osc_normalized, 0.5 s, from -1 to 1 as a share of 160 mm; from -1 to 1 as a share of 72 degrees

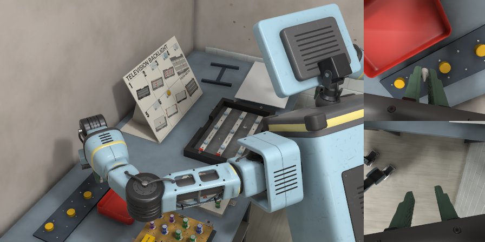R 439 -262 143, 1 0 -100, 85 -52 1, 36. L 422 636 83, 1 0 -100, 5 100 0, 13. Base. Camera -577 804 1025, 74 -34 -59, -42 -91 1

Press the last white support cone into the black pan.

[0.000, 0.000, 0.000, 0.000, 0.000, 0.000, 0.35, 0.148, -0.720, -0.003, -0.002, -0.001, 0.076, 1.00, 0.000, 0.000, 0.000]
